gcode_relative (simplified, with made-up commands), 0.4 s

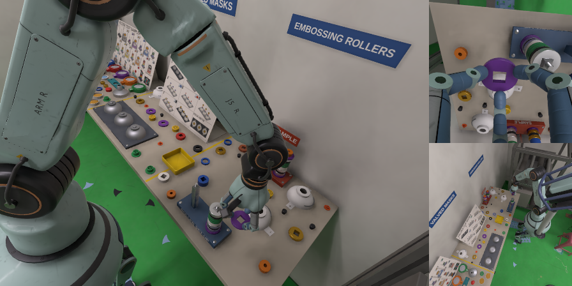R 328 -262 170, 1 -1 -100, 43 90 -1, 38, tips 0 -27 146, 24 13 146, -23 13 146. Base. Camera 24 -400 678, 57 51 -65, 73 -67 11

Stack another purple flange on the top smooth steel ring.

G91 G1 X-11.7 Y63.4 Z9.0 A0.0 B0.0 C0.0 S23.7
